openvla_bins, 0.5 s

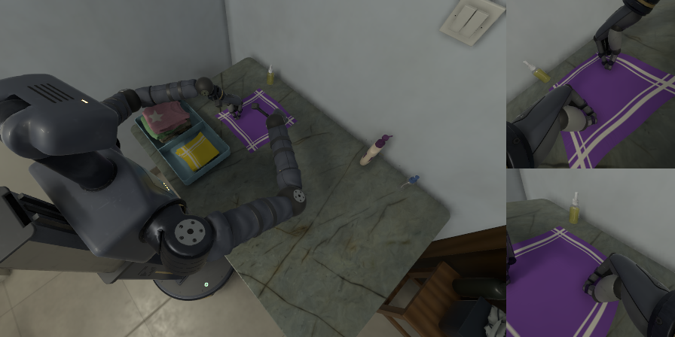R 79 -213 1063, -26 23 94, 56 -75 34, 0, tips 17 42 124, 17 52 126, 7 45 65, -10 42 58, -22 42 53. L -75 -245 1079, 11 60 79, -90 39 -18, 0, tips 13 -41 125, 17 -50 125, 6 -44 64, -10 -42 58, -22 -41 52. Base. Camera 876, -2 -44 -90

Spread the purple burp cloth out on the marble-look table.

132 132 125 128 128 128 1 128 128 128 128 128 128 128 128 128 128 128 128 128 128 128 132 132 126 128 128 128 0 128 128 128 128 128 128 128 128 128 128 128 128 128 128 128 128 128 128
